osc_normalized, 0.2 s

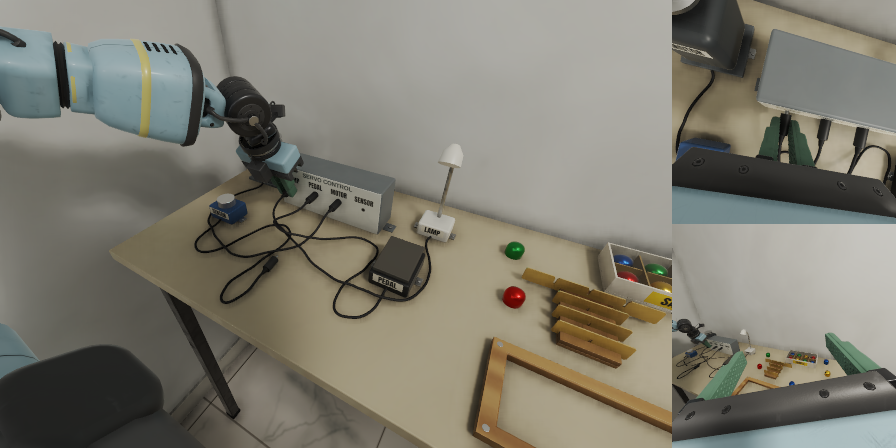R 321 -349 1230, 90 42 -7, 43 -89 18, 110. L 621 431 901, 40 2 -92, 5 -100 0, 13. Base. Head 33 38. Camera 210 46 1241, 66 42 -62, 54 -84 0

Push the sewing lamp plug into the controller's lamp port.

[0.000, 0.000, 0.000, 0.000, 0.000, 0.000, -1.00, 0.026, 0.003, 0.000, 0.000, 0.000, 0.000, 0.99, -0.002, 0.000, 0.001, 0.000, 0.000]
